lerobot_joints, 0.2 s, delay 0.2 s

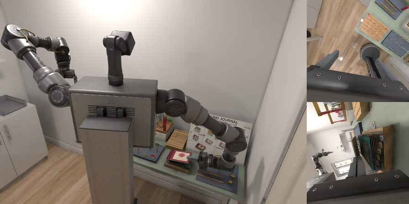R joints 7 62 -82 67 33 67 -42, 286 -397 888, 33 93 -17, -5 -16 -99, 1. L joints -24 133 24 117 -65 31 142, 425 436 1292, 0 0 -100, 0 -100 0, 110. Torso joints 917. Base. Camera -719 -216 1797, 89 6 -45, 8 -100 3
{"right_j1.pos": 7.5, "right_j2.pos": 62.2, "right_j3.pos": -81.8, "right_j4.pos": 67.2, "right_j5.pos": 33.1, "right_j6.pos": 67.1, "right_j7.pos": -41.6, "right_grip.pos": 1, "left_j1.pos": -23.7, "left_j2.pos": 132.8, "left_j3.pos": 24.0, "left_j4.pos": 116.8, "left_j5.pos": -64.9, "left_j6.pos": 30.9, "left_j7.pos": 141.9, "left_grip.pos": 100, "t1.pos": 917.4, "forward.pos": 0.0, "left.pos": 0.0, "turn_left.pos": 0.0}

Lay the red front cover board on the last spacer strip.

{"right_j1.pos": 7.2, "right_j2.pos": 61.0, "right_j3.pos": -81.4, "right_j4.pos": 65.2, "right_j5.pos": 33.0, "right_j6.pos": 67.8, "right_j7.pos": -41.7, "right_grip.pos": 0, "left_j1.pos": -23.7, "left_j2.pos": 132.8, "left_j3.pos": 24.0, "left_j4.pos": 116.9, "left_j5.pos": -64.9, "left_j6.pos": 30.9, "left_j7.pos": 141.9, "left_grip.pos": 100, "t1.pos": 917.5, "forward.pos": -0.1, "left.pos": -0.1, "turn_left.pos": 0.0}
